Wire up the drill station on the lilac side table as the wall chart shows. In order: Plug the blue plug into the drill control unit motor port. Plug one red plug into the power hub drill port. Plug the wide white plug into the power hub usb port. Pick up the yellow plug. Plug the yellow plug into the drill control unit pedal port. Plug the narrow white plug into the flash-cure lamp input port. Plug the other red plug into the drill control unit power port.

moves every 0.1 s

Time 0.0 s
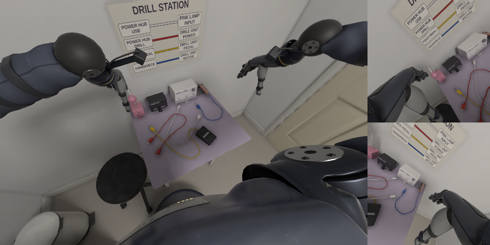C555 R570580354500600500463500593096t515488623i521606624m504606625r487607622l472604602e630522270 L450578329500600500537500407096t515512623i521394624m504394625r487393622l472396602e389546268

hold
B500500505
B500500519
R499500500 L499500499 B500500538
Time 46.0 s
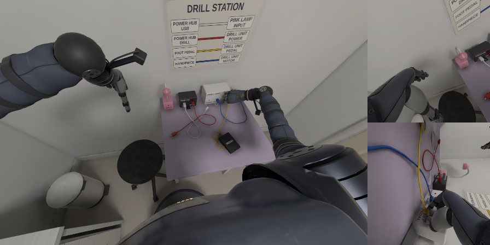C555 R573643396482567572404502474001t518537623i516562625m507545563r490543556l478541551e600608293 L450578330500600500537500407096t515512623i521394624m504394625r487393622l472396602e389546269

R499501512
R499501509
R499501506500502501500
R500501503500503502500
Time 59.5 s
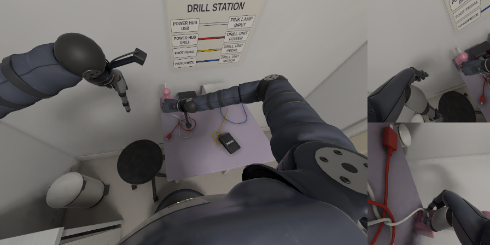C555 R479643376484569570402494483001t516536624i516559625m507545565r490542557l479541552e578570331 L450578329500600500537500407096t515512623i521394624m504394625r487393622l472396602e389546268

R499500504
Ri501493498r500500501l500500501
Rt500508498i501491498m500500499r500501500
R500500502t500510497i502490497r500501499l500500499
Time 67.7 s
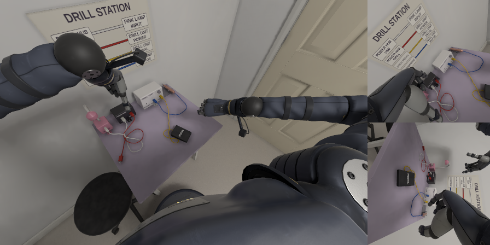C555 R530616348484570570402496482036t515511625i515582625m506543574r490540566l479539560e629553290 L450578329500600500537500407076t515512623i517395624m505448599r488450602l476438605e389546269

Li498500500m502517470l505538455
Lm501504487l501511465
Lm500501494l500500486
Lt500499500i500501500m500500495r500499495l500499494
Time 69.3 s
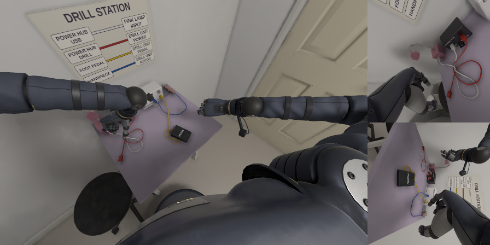C555 R530616348484570570402496482036t515511625i515582625m506543574r490540566l479539560e629553290 L433616311483589457592499462022t515479624i516429625m506456575r490460566l478460559e406533280

L481541482487478505500t500499500i500499500m500500499r500499500l501501501e504532509
L480540483486478504500e503534507
L482537485486478503500i498490502m500500502l500500501e501535504
L484533486487479502500m500500501
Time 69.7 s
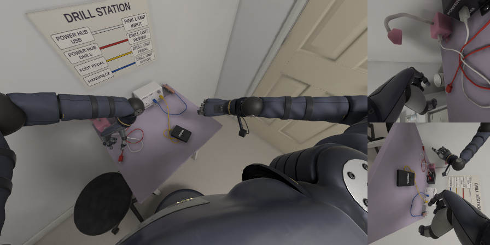C555 R530616348484569570402496482036t515511625i515582625m506543574r490540566l479539560e629553290 L426632303497577436600499494023t515480624i515427625m506457574r490460566l479461560e408547283

L488529489490483501500t500501500
L492524494493488501500
L497515497496493501500
L499506499
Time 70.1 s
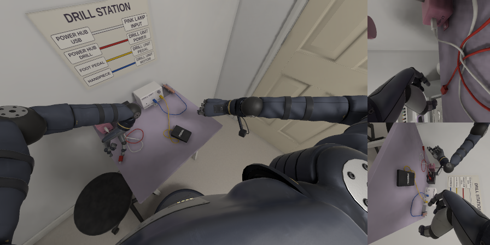C555 R530616348484570570402496482036t515511625i515582625m506543574r490540566l479539560e629553290 L424640300507571430599500510023t515480624i515427625m506457574r490459566l479461560e409558284

L500501500
hold
hold
L500506500500501499500t500495500i500505500
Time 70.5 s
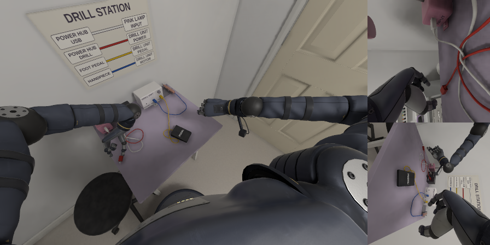C555 R530616348484570570402496482036t515511625i515582625m506543574r490540566l479539560e629553290 L424641300507571430600500510023t515480624i515427625m506457574r490459566l479461560e409558284

L500513501
L501518500500501500500i500506500
L501519500500501500500t500496500i500506500
L500518500i500506500
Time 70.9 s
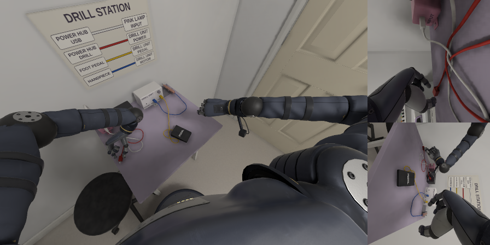C555 R530616348484570570402496482036t515511625i515582625m506543574r490540566l479539560e629553290 L424648300506570429600499509014t515474624i515434626m506457574r490459566l479461560e411563284

L500514500t500497500i501506500
L500507500t500496500i501506500
L500502500i501506500
Lt500496500i501506500
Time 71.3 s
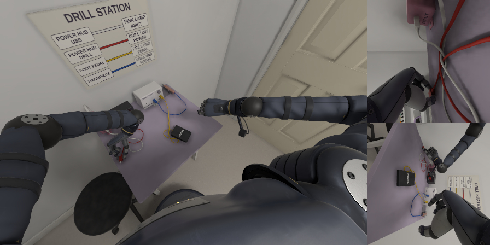C555 R530616348484569570402496482036t515511625i515582625m506543574r490540566l479539560e629553290 L424651301506571429600500508007t515470624i516439626m506457574r490459566l479461560e412566284

Lt500496500i501508499
Lt500499500i501505499
Lt500494498i501509497m500500499r500500499l500500499
Lt501489497i502514495m500500497r500500497l500500497
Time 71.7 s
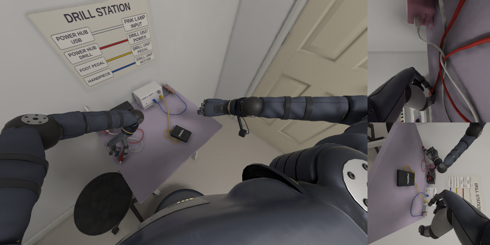C555 R530616348484570570402496482036t515511625i515582625m506543574r490540566l479539560e629553290 L424651301506571429600500508006t515470624i516442626m506456574r490459566l479461559e412566284

Lt501485496i503516494
Lm500500497r500500497l501500497
L500499500500501500500t501485495i503516494m500500497r500500497l501499498
L501490501500504500500m500500497l501499498e500489502
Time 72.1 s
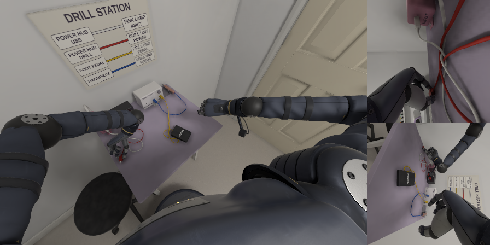C555 R530616348484570570402496482036t515511625i515582625m506543574r490540566l479539560e629553290 L424650301505571429600500507005t515469624i516442626m506456570r490460562l479460555e412566284

L502480504500508500500t501488496i502514495m500500497r500500497l500500498e500481503
L506474512500516500500t501492498i501510497m500500497l500500498e506477506
L510475520500523500500t501493499i501508498m500500497r500500497l500500498e514478509
L513481525500527500500m500500497r499499498
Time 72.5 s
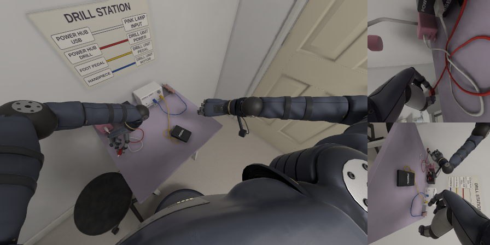C555 R530616348484570570402496482036t515511625i515582625m506543574r490540566l479539560e629553290 L426640307487571431598500481006t515470625i516442626m506456566r491460559l479460553e415557287

L514487527500529500500t501492498m500499498l500499499
L514491528500529500500i501509497r499498499
L514493529500529500500t502490497i501510496
L515495530500529500500t502488497i501512496m500500499r500499499l500499499e512498504
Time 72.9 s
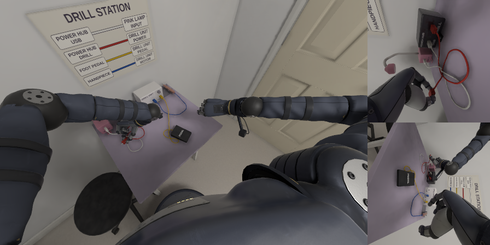C555 R530616348484570570402496482036t515511625i515582625m506543574r490540566l479539560e629553290 L431637320459570442581499441006t515470624i516442626m506455565r490458557l478459552e423552291

L516496531500529500500t502487496i502512496r500499499e504507501
L516498533500529500500t501485495i502514495e502509500
L516500534501529500500t502484495i503516494m500500499r500499499e501509500
L516500534501529500500e498510499
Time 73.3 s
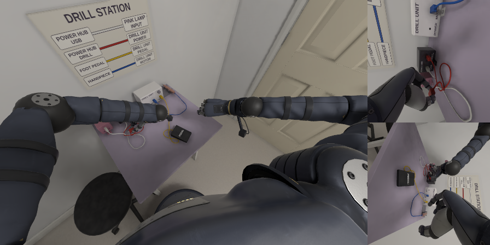C555 R530616348484570570402496482036t515511625i515582625m506543574r490540566l479539560e629553290 L437636335438570464549499413005t515469624i516442626m506455563r490457556l478458551e425555291

L516500534500529499500t502485496e493514497
L515500534500529499500e489515495
L514501533501529500500e488514494
L513503531501529500500e488511494
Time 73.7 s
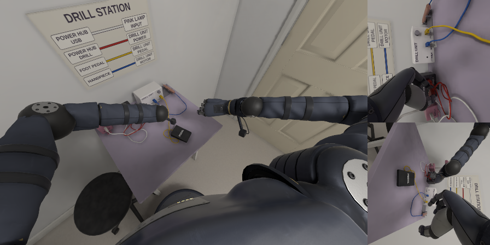C555 R530616348484569570402496482036t515511625i515582625m506543574r490540566l479539560e629553290 L443636351429570493509499400005t516469624i516442626m506455563r490457556l478458551e422561290

L512504530501529499500e485509493
L511505528501529499500e485509493
L510507526500529499500e485504493
L509508525500529499500e486505493
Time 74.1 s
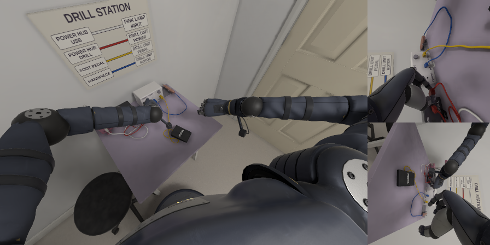C555 R530616348484569570402496482036t515511625i515582625m506543574r490540566l479539560e629553290 L448638364432570523467499406005t515469624i516442626m506455563r490457556l478458551e417564287

L507508525501529499500e484508491
L505509524501529499500
L502509523500526499500
L496508521500520499500
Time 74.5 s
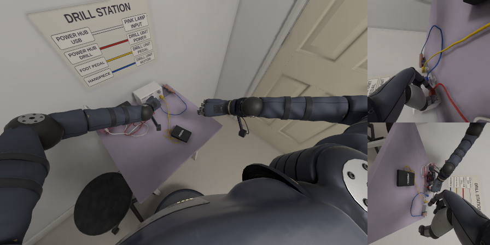C555 R530617348484570570402496482036t515511625i515582625m506543574r490540566l479539560e629553290 L451641375446570547433499426005t515469624i517443626m506455563r490457556l478458551e413566285

L490507517500513499500
L491505509500506499500
L496501503t502487496i501513495
Lt502492498i501509497
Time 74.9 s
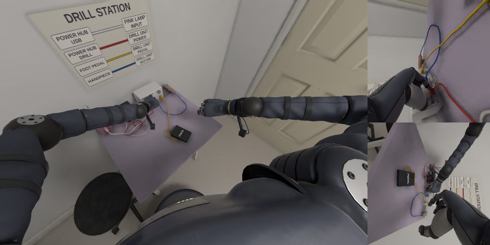C555 R530617348484570570402496482036t515511625i515582625m506543574r490540566l479539560e629553290 L449643379451570552427499431005t516469624i516442626m506455563r490457556l478458551e412566284

Lt502493498i501507498
Lt501492498m500500501r500501501
Ll501501501
Lm500500502
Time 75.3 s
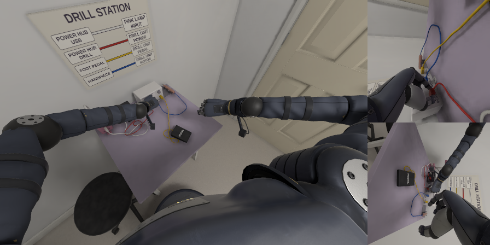C555 R530617348484570570402496482036t515511625i515582625m506543574r490540566l479539560e629553290 L449643379451570552427499431006t516469624i516442626m506455564r490458557l478459552e412566284

L499500501500502499500
L499499503500503498500
L498499504500503499500
L497499504
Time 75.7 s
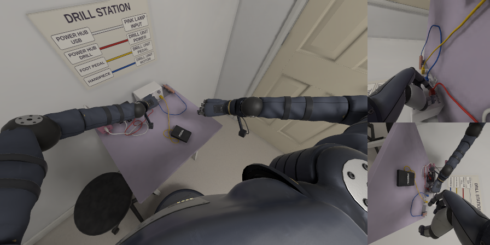C555 R530617348484570570402496482036t515511625i515582625m506543574r490540566l479539560e629553290 L448643380454571553425500434006t516469624i516442626m506455565r490458557l479459552e411566284

L497500503
L497500503
hold
L498500502t500491497i501509497
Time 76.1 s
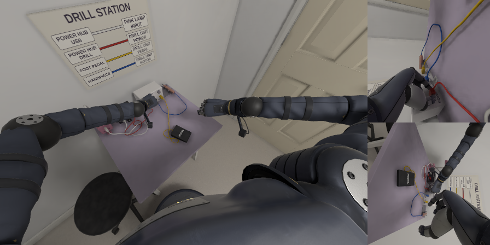C555 R530617348484569570402496482036t515511625i515582625m506543574r490540566l479539560e629553290 L448643381454571553425500434006t517469624i516442626m506455565r490458557l479459552e411566284

Lt500489497i501511496m500500499
Lt500488497i502512496m500500498r500499499l500499499
Lt501484495i503516494
Lt502473489i505526488m500501500r499500500l500500501
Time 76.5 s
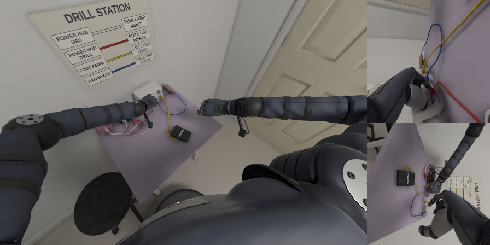C555 R530617348484569570402496482036t515511625i515582625m506543574r490540566l479539560e629553290 L448643381454571553425500434005t517469624i516442626m507455563r490457557l478458551e412566284

L497500500t504461481i508538478m500500501l500500501
L496500501500501501500t504461480i508538477m500499500l501500500
L494500502499503501500t504462481m500499499r500499499l500500499
L493500503498505502500
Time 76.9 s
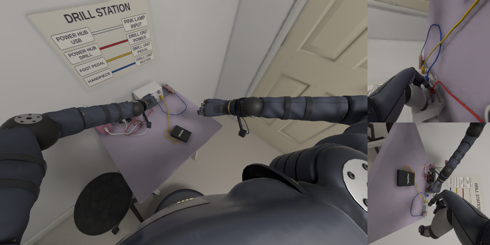C555 R530617348484569570402496482036t515511625i515582625m506543574r490540566l479539560e628553290 L447643381455571554422499437004t517467624i516442626m507455563r489457557l478458552e411565284

L492501503498505503500t503463481i508539477
L491500505499503502500
L491500506499502501500e500498500
L490500506e500502501
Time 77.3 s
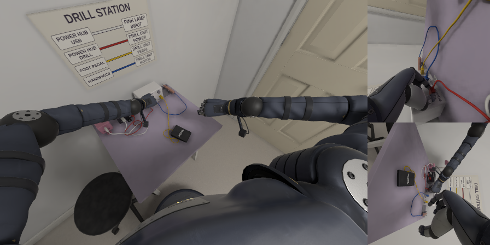C555 R530616349484569570402496482036t515511625i515582625m506543574r490540566l479539560e628553291 L446642382457572555419496441003t519466623i516442626m507455563r489457556l478459551e411563285

L489501507
L488501508
L488501508
Lt498465482i508540476m500500499r500500499
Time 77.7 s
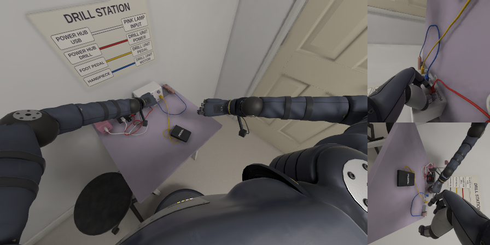C555 R530616349484569570402496482036t515511625i515582625m506543574r490540566l479539560e628553291 L445642383457572555419496442003t520466623i516442626m507455563r489457556l478459551e412563286

hold
L492502503501497501500
L494502502502495500500
L497502500502494499500
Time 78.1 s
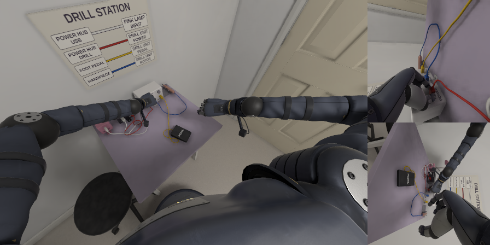C555 R530616348484569570402496482036t515511625i515582625m506543574r490540566l479539560e628553290 L445642383456571554421498439003t518466623i516441626m507455562r490457556l478459551e411564285

L498501499502495498500
L499501499501496499500
L498501500501498500500
L498500500
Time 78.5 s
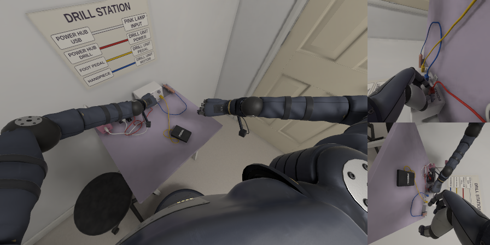C555 R530616348484570570402496482036t515511625i515582625m506543574r490540566l479539560e629553290 L446642382454571554424500435003t515466623i516441626m507455562r490457556l478459551e411567284

hold
hold
Lt502471488i506534482
L498499501t500488496i502514495
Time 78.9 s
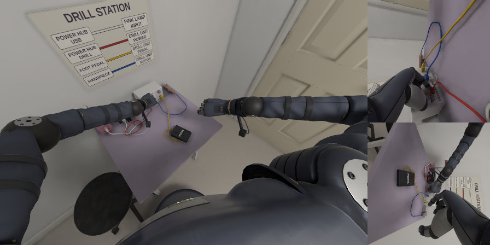C555 R530616348484569570402496482036t515511625i515582625m506543574r490540566l479539560e629553290 L446642382454571554424500435004t515467623i516442626m507455562r490457556l478459551e411567283

Lt500501500i500499500
L498498501t500501500i499498500
Lt500502500i499497500
L500497500t500503499i500497499
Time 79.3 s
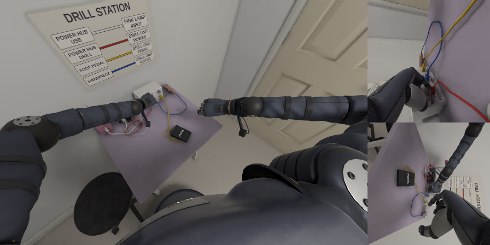C555 R530616348484570570402496482036t515511625i515582625m506543574r490540566l479539560e629553290 L445642382454571554424500435008t515469624i515438626m507455562r490457556l478459551e411567283

L504492495t500511500i500488499m500500502r500501502l500500502
L507486488t500518501i500481499m500503505r500502506l500501503
L503481475t500516501i499483500m500501507r500501504l501503504
L495479464m500500506r501503504l501502505
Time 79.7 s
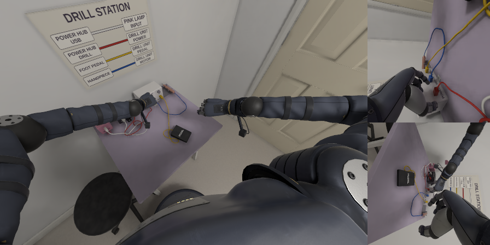C555 R530616348484570570402496482036t515511625i515582625m506543574r490540566l479539560e629553290 L447635375454571554424500435033t515486624i515419626m507456568r490459561l478461555e406563281

L485482457i500497500m500500506r501502504l501500503
L480487454m500500505l500499503e463488471
L478489454r500500502l501500502e465489469
L478490454r499499502e467488467
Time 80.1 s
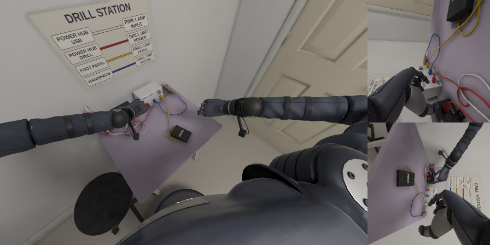C555 R530617348484570570402496482036t515511625i515582625m506543574r490540566l479539560e629553290 L439630356454571554424500435036t515488624i515418626m507456574r491461564l479461559e390558269

L477491453
L477489453l500500501
L477490453
L477490453
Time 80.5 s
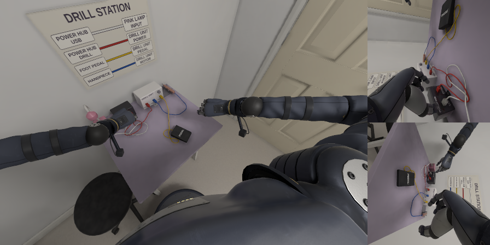C555 R530616348484569570402496482036t515511625i515582625m506543574r490540566l479539560e629553290 L430625336454571554424500435036t515488624i515418626m507456574r490460566l479461560e378555252

L477490453
L478490453
L478490453e484491447
L477490453
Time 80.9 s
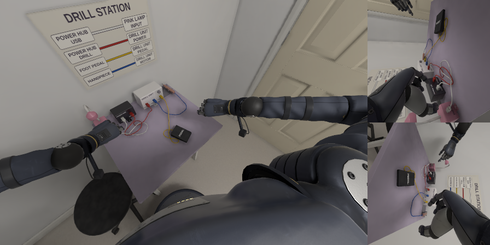C555 R530616348484570570402496482036t515511625i515582625m506543574r490540566l479539560e629553290 L420620316454570554424500435036t515488624i515418626m507456574r490460566l479461560e369552230

L478490455
L480491458e497502435
L484493467e501504446
L489495477
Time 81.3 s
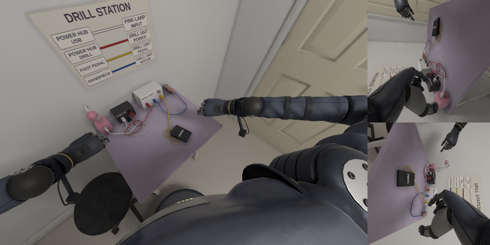C555 R530616348484570570402496482036t515511625i515582625m506543574r490540566l479539560e629553291 L413616300454570554424500435036t515488624i515418626m507456574r490460566l479461560e368552204

L495498489
L498500497
hold
hold
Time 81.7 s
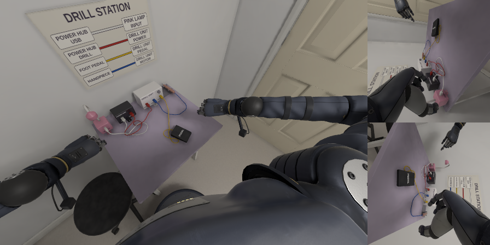C555 R530616348484570570402496482036t515511625i515582625m506543574r490540566l479539560e629553290 L412616298454571554424500435036t515488624i515418626m507456574r490460566l479461560e368552198

hold
hold
hold
hold
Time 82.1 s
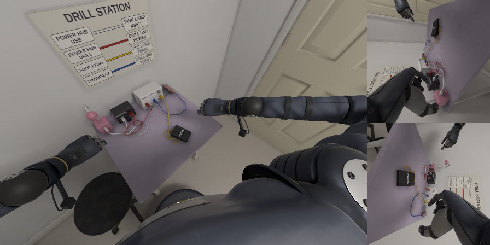C555 R530616348484570570402496482036t515511625i515582625m506543574r490540566l479539560e629553290 L412616298454571554424500435036t515488624i515418626m507456574r490460566l479461560e368552199

hold
hold
hold
hold
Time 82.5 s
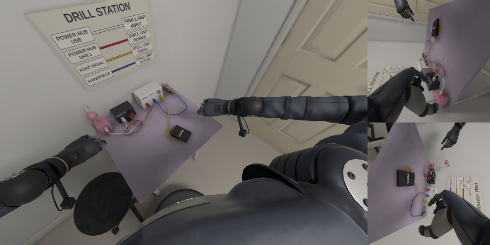C555 R530616348484570570402496482036t515511625i515582625m506543574r490540566l479539560e629553290 L412616298454571554424500435036t515488624i515418626m507456574r490460566l479461560e368552199

done
